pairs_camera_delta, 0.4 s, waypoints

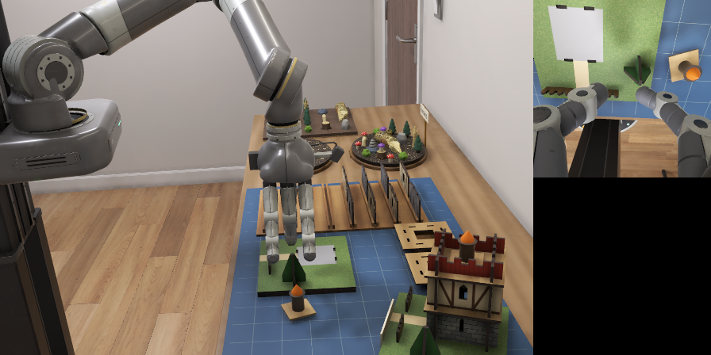R 44 92 1116, 8 93 37, -2 37 -93, 30, tips 0 -28 176, 30 124 158, 0 26 178, -30 123 159. Base. Camera 624, -8 -93 -37

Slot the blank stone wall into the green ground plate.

position x=+0 y=+0 z=+0 grip=+122 thumb thumb_x=+0 thumb_y=-62 thumb_z=+1 index index_x=+0 index_y=-34 index_z=+20 middle middle_x=+0 middle_y=+64 middle_z=+0 ring ring_x=+0 ring_y=-32 ring_z=+19 | base forward=+0 left=+0 turn_left=+0.0
